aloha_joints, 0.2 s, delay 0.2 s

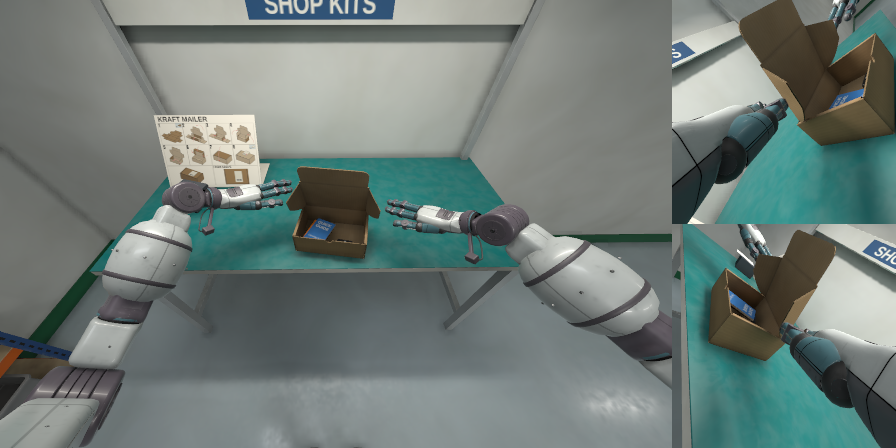R joints 35 57 -24 114 65 -42 -22, 662 -268 886, 32 9 -94, 61 74 28, 36, tips 72 128 92, 38 178 119, 6 190 126. L joints 40 35 -9 99 71 -60 -51, 758 259 897, 39 -17 -91, -49 80 -36, 35, tips 72 -128 92, 37 -177 119, 6 -189 126. Torso joints 491. Base. Head 0 48. Camera 186 0 1456, 67 0 -74, 0 -100 0
[0.702, 0.604, -0.162, 1.725, 1.235, -1.041, -0.884, 0.29, 0.072, -0.128, 0.092, 0.037, -0.177, 0.119, 0.006, -0.189, 0.126, 0.613, 0.995, -0.427, 1.988, 1.141, -0.738, -0.387, 0.30, 0.072, 0.128, 0.092, 0.038, 0.178, 0.119, 0.006, 0.190, 0.126, 0.491, 0.000, 0.000, 0.000, 0.000, 0.836]

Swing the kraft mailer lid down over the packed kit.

[0.960, 0.599, -0.316, 1.538, 1.318, -1.306, -0.950, 0.29, 0.073, -0.128, 0.092, 0.037, -0.177, 0.119, 0.006, -0.189, 0.126, 0.871, 0.854, -0.495, 1.828, 1.253, -1.037, -0.498, 0.30, 0.072, 0.128, 0.092, 0.038, 0.180, 0.118, 0.006, 0.190, 0.126, 0.492, 0.000, 0.000, 0.000, 0.000, 0.834]
